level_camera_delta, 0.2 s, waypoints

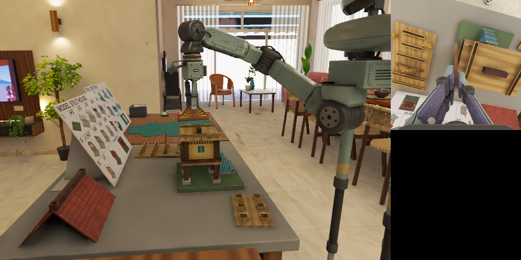R -11 153 981, 0 100 1, 30 1 -96, 5. Base. Camera 384, 0 24 97, 100 2 0

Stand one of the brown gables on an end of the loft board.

R509498478500518500496 B500500500
